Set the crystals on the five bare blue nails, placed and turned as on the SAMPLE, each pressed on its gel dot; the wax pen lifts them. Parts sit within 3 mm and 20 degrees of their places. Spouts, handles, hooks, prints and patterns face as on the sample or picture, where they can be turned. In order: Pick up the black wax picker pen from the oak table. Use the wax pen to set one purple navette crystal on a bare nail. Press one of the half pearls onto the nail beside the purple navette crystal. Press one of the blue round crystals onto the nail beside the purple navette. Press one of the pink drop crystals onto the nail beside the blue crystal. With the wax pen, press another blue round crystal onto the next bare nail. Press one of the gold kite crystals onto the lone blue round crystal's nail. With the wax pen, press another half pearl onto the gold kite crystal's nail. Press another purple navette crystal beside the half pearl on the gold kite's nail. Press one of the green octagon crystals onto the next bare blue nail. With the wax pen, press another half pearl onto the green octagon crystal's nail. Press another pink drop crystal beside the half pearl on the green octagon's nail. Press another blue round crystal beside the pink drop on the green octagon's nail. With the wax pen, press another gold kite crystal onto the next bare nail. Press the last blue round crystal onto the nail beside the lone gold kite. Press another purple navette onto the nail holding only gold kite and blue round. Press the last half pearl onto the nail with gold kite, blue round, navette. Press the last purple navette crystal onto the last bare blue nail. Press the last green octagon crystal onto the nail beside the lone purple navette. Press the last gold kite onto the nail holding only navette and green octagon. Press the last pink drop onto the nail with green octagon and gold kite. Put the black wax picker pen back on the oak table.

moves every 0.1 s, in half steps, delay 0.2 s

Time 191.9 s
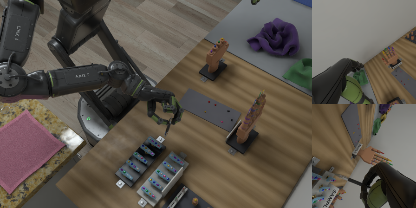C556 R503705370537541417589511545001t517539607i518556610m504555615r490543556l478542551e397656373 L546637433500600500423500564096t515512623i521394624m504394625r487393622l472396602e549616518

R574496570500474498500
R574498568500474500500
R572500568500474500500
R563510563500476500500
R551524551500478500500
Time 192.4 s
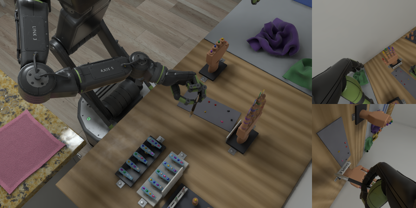C556 R526705391558541430574510567001t517539607i518556610m504555615r490543556l478542551e419658375 L546637433500600500423500564096t515512623i521394624m504394625r487393622l472396602e549616518

R532536534500482500500
R515542519502486500500
R505534510502488500500
R500524506500492500500
R500512502
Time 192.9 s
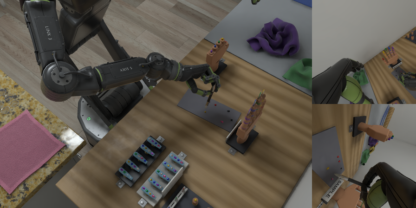C556 R537714402569542441561510579001t517539607i518556610m504555615r490543556l478542551e426664379 L546637433500600500423500563096t515512623i521394624m504394625r487393622l472396602e549616518

hold
hold
hold
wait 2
R496498498
hold
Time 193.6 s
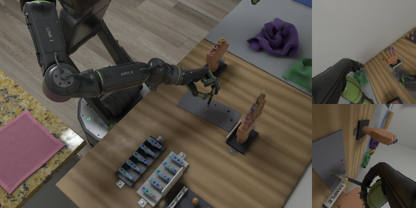C556 R537716402570542442559510580001t517539607i518556610m504555615r490543556l478542551e426665380 L546637433500600500423500563096t515512623i521394624m504394625r487393622l472396602e549616518

hold
hold
R500498504
R500500504
R500502504
R498504502
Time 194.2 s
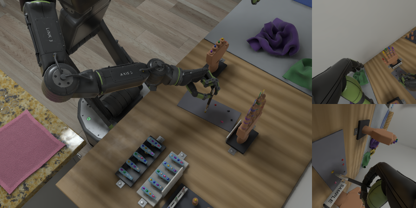C556 R537716402570542442559510580001t517539607i518556610m504555615r490543556l478542551e425666380 L546637433500600500423500563096t515512623i521394624m504394625r487393622l472396602e549616518

R498506502
R498506500
R498492502
R498480502e506480492
R498480500e506482494
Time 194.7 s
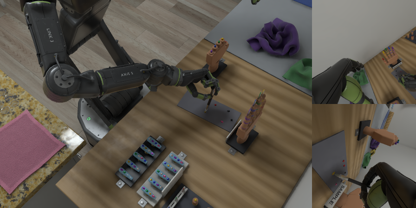C556 R537718402570541442559510580001t517539607i518556610m504555615r490543556l478542551e425666380 L546637433500600500423500564096t515512623i521394624m504394625r487393622l472396602e549616518

Re502492498
hold
hold
hold
hold
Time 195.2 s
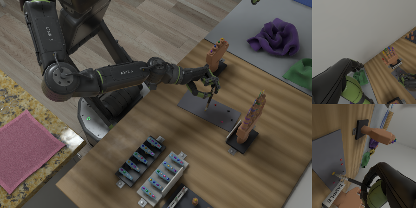C556 R537715402570542442559510580001t517539607i518556610m504555615r490543556l478542551e426664379 L546637433500600500423500564096t515512623i521394624m504394625r487393622l472396602e549616518

R500496502
hold
R500498502
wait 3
R494474496500504498500
R487452491500510498500
R477448477500522500500
R466460468500532502500
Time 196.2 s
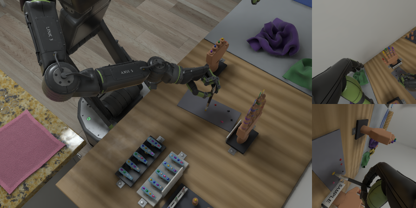C556 R537712401569541441561510579001t517539607i518556610m504555615r490543556l478542551e425661378 L546637433500600500423500563096t515512623i521394624m504394625r487393622l472396602e549616518

R458474458500536500500
R453486454500538500500e480502495
R451494453498538500500e482504497
R451496453498536500500e484506499
R451500453500536500500e482508499
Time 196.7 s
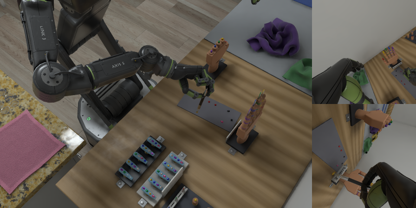C556 R526704390548542423582510557001t517539607i518556610m504555615r490543556l478542551e420660376 L546637433500600500423500563096t515512623i521394624m504394625r487393622l472396602e549616518

R451498453500536500500e484510501
R451498453498536500500e486508501
R449498453498538500500e490506501
R451498453500538500500e490506501
R451498453500536500500e490504501
